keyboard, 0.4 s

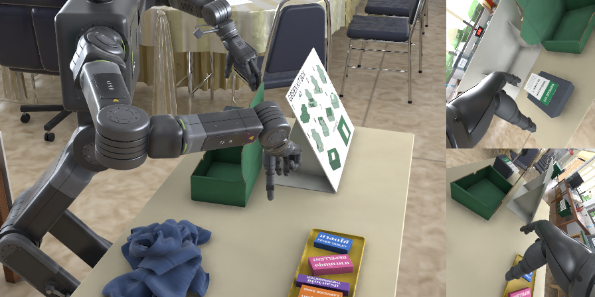R 123 720 1235, 6 100 -2, 31 0 95, 96, tips 15 -12 123, 23 104 125, 6 106 126, -10 40 66, -21 39 60. L 55 695 1824, 5 99 15, -72 -7 69, 96, tips 16 12 123, 24 -105 124, 6 -106 125, -10 -40 66, -21 -39 60. Base. Camera 869, 0 46 89, 100 0 0

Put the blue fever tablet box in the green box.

R> d17 f4 s7 k1 e1 l1 x5 thumb -1 10 2 index 0 -6 1 middle 0 -5 0 L> a1 x4 thumb -1 -9 1 index 0 8 1 middle 0 5 0
